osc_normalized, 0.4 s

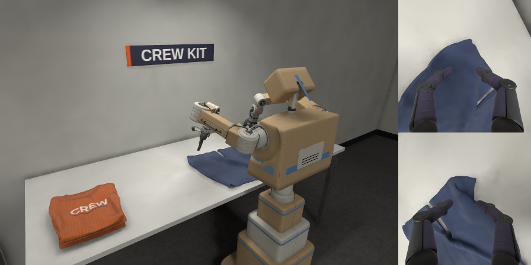R 516 -193 932, 35 0 -93, -70 -66 -27, 45, tips 0 -31 146, 0 30 147. L 547 191 933, 43 3 -90, 69 -65 31, 44, tips 0 31 146, 0 -30 147. Base. Camera -703 1012 1633, 78 -51 -37, -55 -84 1

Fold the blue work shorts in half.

[0.074, -0.041, -0.057, -0.145, 0.019, 0.364, 0.29, 0.000, 0.000, 0.000, 0.000, 0.000, 0.000, 0.140, 0.053, -0.064, 0.184, -0.022, -0.346, 0.29, 0.000, 0.000, 0.000, 0.000, 0.000, 0.000, 0.000, 0.000, 0.000]
